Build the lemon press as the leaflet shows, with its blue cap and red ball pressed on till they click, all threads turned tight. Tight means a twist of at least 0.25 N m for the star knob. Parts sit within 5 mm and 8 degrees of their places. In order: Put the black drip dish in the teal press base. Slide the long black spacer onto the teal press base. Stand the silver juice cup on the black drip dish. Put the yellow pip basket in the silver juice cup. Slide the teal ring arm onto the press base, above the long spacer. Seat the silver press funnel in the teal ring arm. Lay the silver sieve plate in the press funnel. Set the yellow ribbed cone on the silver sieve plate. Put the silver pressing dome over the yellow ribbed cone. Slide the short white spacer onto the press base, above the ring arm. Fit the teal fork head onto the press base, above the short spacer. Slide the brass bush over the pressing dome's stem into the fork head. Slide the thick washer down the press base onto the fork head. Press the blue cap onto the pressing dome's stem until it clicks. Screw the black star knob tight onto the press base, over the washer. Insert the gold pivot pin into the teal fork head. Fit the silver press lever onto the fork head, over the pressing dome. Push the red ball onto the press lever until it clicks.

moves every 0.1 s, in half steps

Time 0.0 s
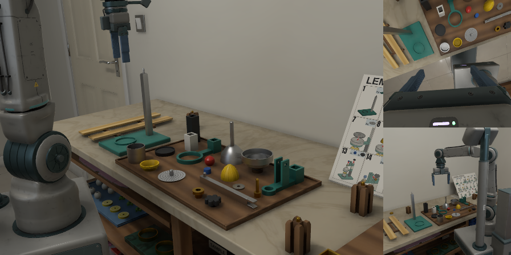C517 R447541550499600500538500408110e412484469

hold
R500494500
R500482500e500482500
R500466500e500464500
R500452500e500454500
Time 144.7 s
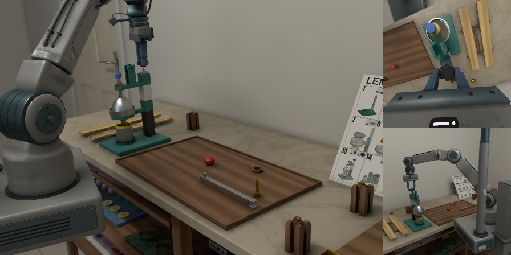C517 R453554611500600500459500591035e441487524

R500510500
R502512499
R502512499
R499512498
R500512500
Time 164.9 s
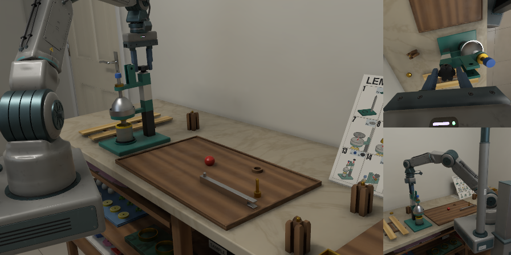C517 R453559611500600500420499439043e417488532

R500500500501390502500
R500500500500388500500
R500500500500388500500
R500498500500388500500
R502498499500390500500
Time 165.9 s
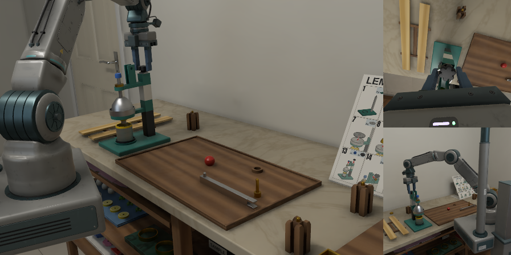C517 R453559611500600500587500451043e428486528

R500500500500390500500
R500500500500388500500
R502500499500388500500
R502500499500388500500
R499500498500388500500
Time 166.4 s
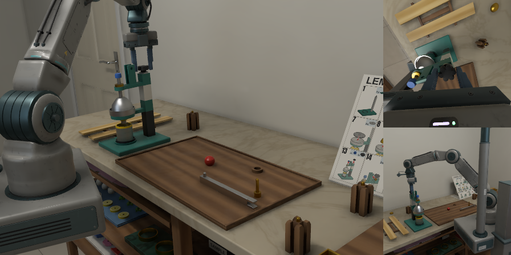C517 R454559611500600500589500546043e433487526

R500500500500390500500
R500500500500390500500
R500500500500388500500
R500498500500388500500
R502498499500388500500
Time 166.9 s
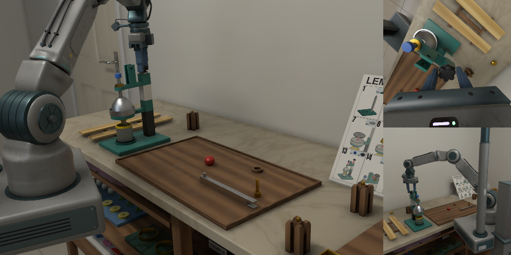C517 R453559611500600500509500600043e439488525

R502500499500396500500
R500500500500412500500
R500500500500436500500
R500500500500466500500
hold
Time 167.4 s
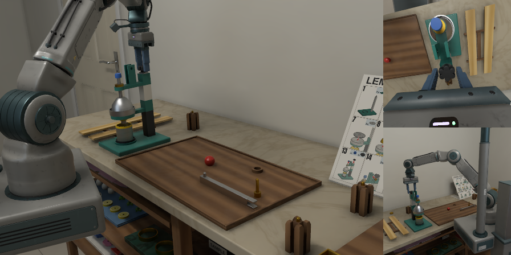C517 R454559611500600500445500584043e443489524

hold
R499498498500502500487
hold
hold
hold
R499498498500502500492
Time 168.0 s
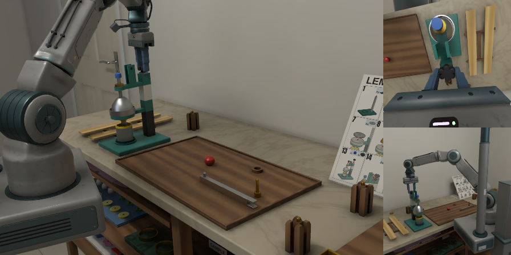C517 R454559611500600500445500584035e443489524

R499498498500522500500
R499498498500548500500
R499498498500576500500
R499498498500596500500e473492504
R499500498500608500500
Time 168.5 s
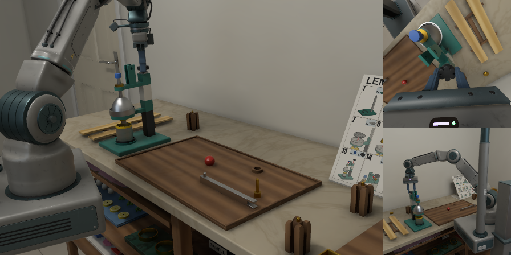C517 R454559611499600500501500600035e440488525

R499500498500612500500
R499500498500612500500
R499500498500612500500
R499500498500612500500
R499500498500612500500
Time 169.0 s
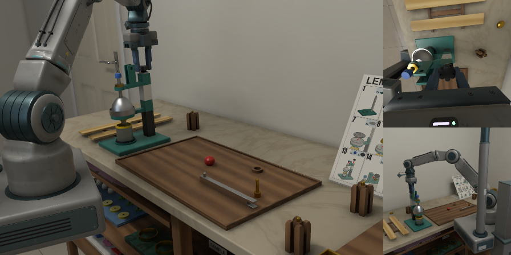C517 R454559611499600500584501554035e434487526

R499500498500610500500
R499500498500610500500
R499500498500612500500
R499500498500612500500
R499500498500612500500
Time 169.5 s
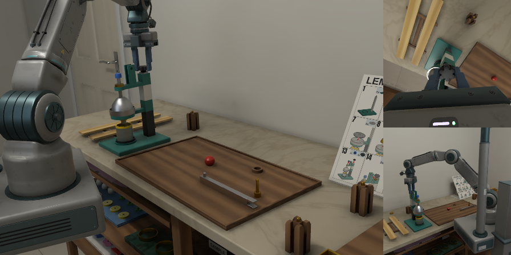C517 R454559611499600500591501459035e429486527

R499500498500612500500
R499500498500612500500
R499500498500612500500
R499500498500612500500
R499500498500612500500e473506512
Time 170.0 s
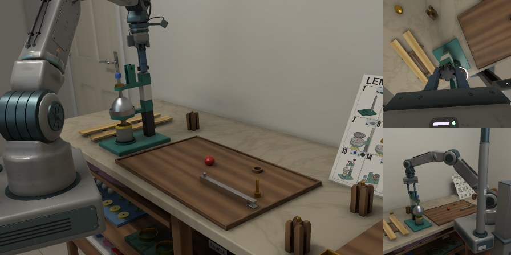C517 R454559611500600500515500401035e424487529

R499500498498610501500
R499500498498610501500
R499500498500612500500
R499500498500612500500
R499500498500612500500
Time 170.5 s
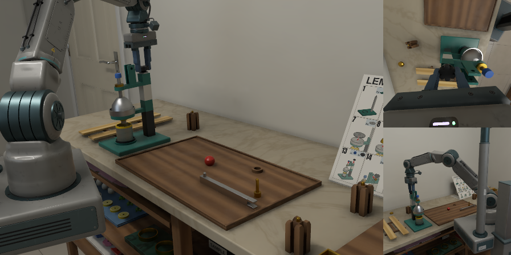C517 R454559611500600500426500433035e418488531

R499500498500610500500
R499500498500598500500
R499500498500578500500
R499500498500548500500
R499500498500520500500
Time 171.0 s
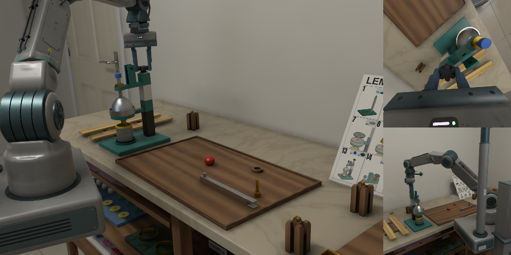C517 R454559611500600500400500493035e414490533

hold
hold
R499500498500500500510
R499500498500500500508
hold
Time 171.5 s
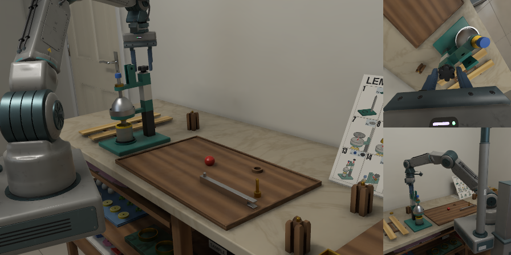C517 R453559611500600500400500495043e414490533

R500500500500498500500
R502500499500488500500
R502500499500464500500
R502498499500438500500
R500498500500412500500
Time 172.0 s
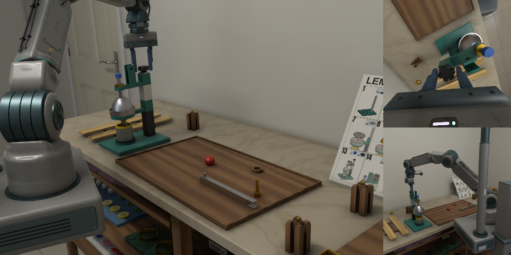C517 R453559611500600500406500465043e415489532

R500500500500396500500
R500500500500390500500e516494494
R500500500500390500500
R500500500500388500500
R502500499500388500500
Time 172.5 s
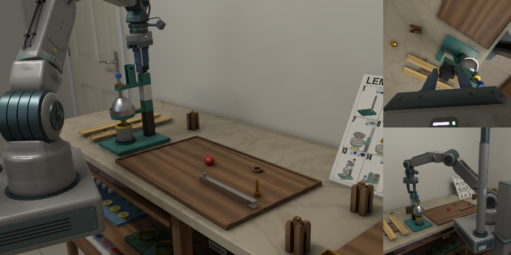C517 R453559611500600500468500405043e420487530

R502498499500388500500
R500498500498390501500
R500500500498390501500
R500502500500388500500
R499500498501388502500
